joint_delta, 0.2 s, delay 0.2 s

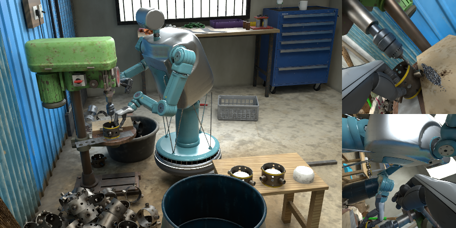R joints -29 40 25 117 -40 78 40, 312 -248 207, 47 72 -51, -29 67 68, 0, tips 14 53 119, 22 48 125, 5 38 119. L joints 44 -2 -85 89 -37 -93 87, 467 -76 56, 33 4 -94, -94 -8 -33, 1, tips 15 -36 124, 21 -50 125, 5 -54 124. Torso joints 46. Base. Camera 1139 1700 897, -47 -79 -38, -85 52 -4

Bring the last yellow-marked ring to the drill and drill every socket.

R494502507500505507502500t501506498i498491496m500503503 L512477502479527462514499t504486495i500504498m500503499
